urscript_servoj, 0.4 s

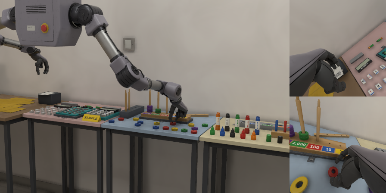R joints -4 37 81 48 -42 11, 448 -499 33, 4 29 -96, 96 -29 -5, 27, tips 15 18 124, 23 76 125, 5 44 74, -11 40 66, -27 38 60. L joints -25 76 120 40 -45 43, 439 462 243, 0 0 -100, -100 0 0, 48, tips 15 -15 124, 23 -78 125, 5 -78 125, -11 -40 66, -27 -38 59. Torso joints 531. Base. Camera -1507 -1339 526, 87 46 -17, 47 -88 1
servoj([-0.0716, 0.6422, 1.4057, 0.8348, -0.7288, 0.1993]) # right
rq_move(184) # right
set_thumb([0.015, 0.018, 0.124]) # right
set_index([0.023, 0.076, 0.125]) # right
set_middle([0.005, 0.044, 0.074]) # right
set_ring([-0.011, 0.040, 0.066]) # right
set_little([-0.027, 0.038, 0.060]) # right
servoj([-0.4421, 1.3265, 2.0951, 0.6991, -0.7794, 0.7570]) # left
rq_move(127) # left
set_thumb([0.015, -0.015, 0.124]) # left
set_index([0.023, -0.078, 0.125]) # left
set_middle([0.005, -0.078, 0.125]) # left
set_ring([-0.011, -0.040, 0.066]) # left
set_little([-0.027, -0.038, 0.059]) # left
set_torso([0.531])
set_base([0.000, 0.000, 0.0000])

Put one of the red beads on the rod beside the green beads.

servoj([-0.0435, 0.6074, 1.3376, 0.8429, -0.7057, 0.1391]) # right
rq_move(208) # right
set_thumb([0.015, 0.025, 0.124]) # right
set_index([0.023, 0.069, 0.126]) # right
set_middle([0.005, 0.043, 0.075]) # right
set_ring([-0.011, 0.040, 0.065]) # right
servoj([-0.4435, 1.3276, 2.0953, 0.6983, -0.7784, 0.7586]) # left
rq_move(128) # left
set_base([0.000, 0.000, 0.0005])
